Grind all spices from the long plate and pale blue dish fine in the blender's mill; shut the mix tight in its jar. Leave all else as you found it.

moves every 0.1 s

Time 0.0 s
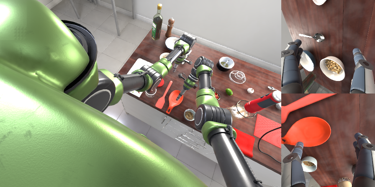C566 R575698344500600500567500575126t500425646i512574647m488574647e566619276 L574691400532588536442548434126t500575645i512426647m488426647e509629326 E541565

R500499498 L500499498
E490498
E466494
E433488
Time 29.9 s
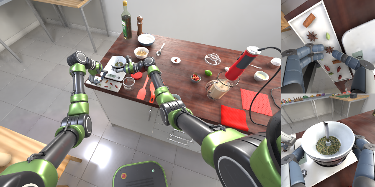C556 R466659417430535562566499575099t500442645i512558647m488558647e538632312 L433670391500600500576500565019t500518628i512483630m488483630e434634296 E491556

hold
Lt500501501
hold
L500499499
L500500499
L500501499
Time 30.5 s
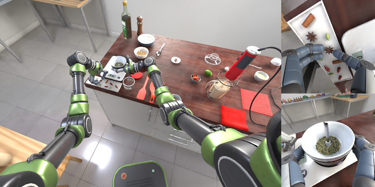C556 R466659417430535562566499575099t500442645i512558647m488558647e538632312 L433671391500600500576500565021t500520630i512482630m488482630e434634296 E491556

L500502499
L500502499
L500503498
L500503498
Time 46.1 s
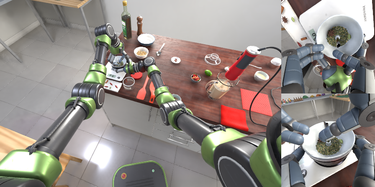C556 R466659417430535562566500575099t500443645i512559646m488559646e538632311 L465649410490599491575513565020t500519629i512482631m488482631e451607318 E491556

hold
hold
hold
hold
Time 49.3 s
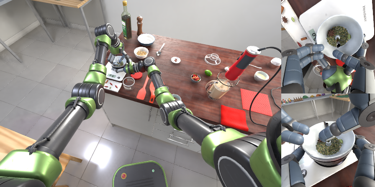C556 R466659417430535562566500575099t500443645i512559646m488559646e538632311 L465649410490599491575513565020t500519629i512482631m488482631e451607318 E491556

hold
hold
hold
hold
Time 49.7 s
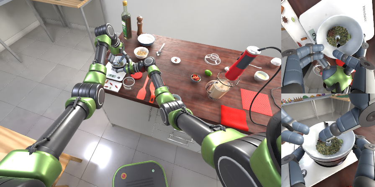C556 R466659417430535562566500575099t500443645i512559646m488559646e538632311 L465649410490599491575513565020t500519629i512482631m488482631e451607318 E491556

Rt500529500m500476501
hold
hold
hold
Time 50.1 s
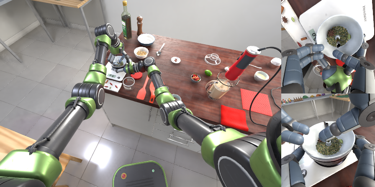C556 R466659417430535562566500575099t500443645i512559646m488559646e538632311 L465649410490599491575513565020t500519629i512482631m488482631e451607318 E491556

L489494483500499500500t500499500m500501500
L479488467501499499500t500497499i500502499m500502499
L480483453502497498500t500498500i500502500m500502500
L489483447504496496500t500498499m500502499
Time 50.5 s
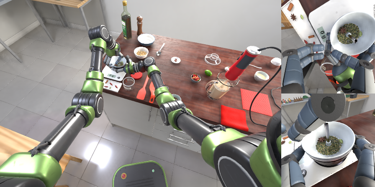C556 R466659417430535562566500575099t500443645i512559646m488559646e538632311 L460646401491599493574511566016t500517629i512484630m488484631e448616312 E491556

L498498446504494495500t500501500i500499500m500500501
L504517447504494495500t500500501i500501500m500501500
L506537452503495495500t500500501
L505548459503496496500
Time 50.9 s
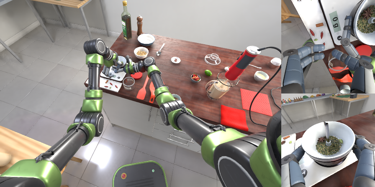C556 R466659417430535562566500575099t500443645i512559646m488559646e538632312 L461652385497600498570504571016t500517630i512484630m488485631e447632298 E491556

L504552467502497497500
L502551474502497498500
L502544483
L501534490
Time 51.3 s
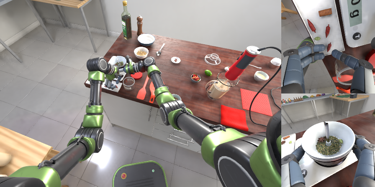C556 R466659417430535562566499575099t500443645i512559646m488559646e538632312 L461668378499600500568500573015t500517630i512485630m488485631e447642285 E491556

L501520496
hold
hold
hold
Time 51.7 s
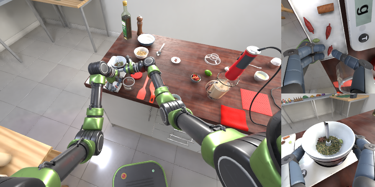C556 R466659417430535562566500575099t500443645i512559646m488559646e538632312 L462672377499600500568500573015t500517630i512485630m488485631e447644282 E491556

hold
hold
hold
hold
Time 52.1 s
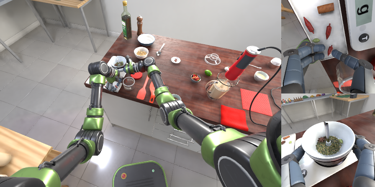C556 R466659417430535562566500575099t500443645i512559646m488559646e538632312 L462672377499600500568500573015t500517630i512485630m488485631e447644282 E491556

hold
hold
L500500499t500495500i500505500m500505500
hold
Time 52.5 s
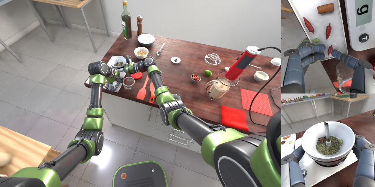C556 R466659417430535562566500575099t500443645i512559646m488559646e538632312 L462672377499600500568500573014t500516630i512486630m488485631e447644282 E491556

Lt500495500m500505500
L500501498t500495500i500505500m500505500
L500501498500501499500t500495500i500505500m500505500
Lt500495500m500505500
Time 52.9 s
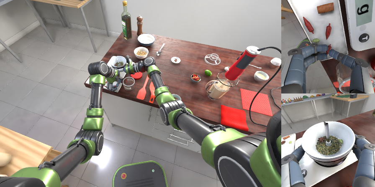C556 R466659417430535562566500575099t500443645i512559646m488559646e538632312 L462672377500600500568500573001t500509630i512491631m488492631e447644282 E491556

Lt500499499i500500499m500501499
Lt500498498i500502498m500501498
L500501499t500497497i500504497m500502498
Lm500502498
